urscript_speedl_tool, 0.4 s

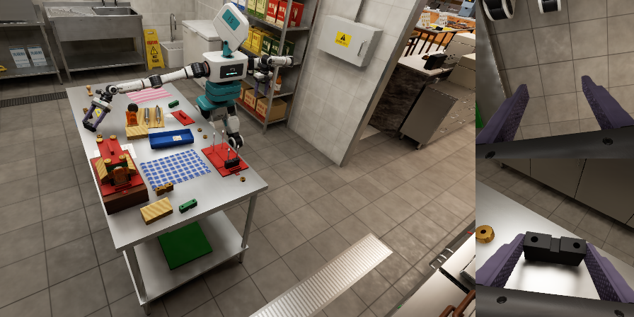R -845 966 1410, -41 61 -68, -86 0 51, 88. L 258 848 1810, 0 100 0, 84 0 54, 80. Base. Camera 1005, 6 63 77, 99 -10 0

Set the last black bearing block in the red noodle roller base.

speedl(in_tool([0.004, 0.000, -0.003, 0.00, 0.00, 0.00]), a=5) # right
rq_move(100) # right
speedl(in_tool([0.000, 0.000, -0.005, 0.00, 0.00, 0.00]), a=5) # left
rq_move(95) # left
set_base([0.000, 0.000, 0.000])
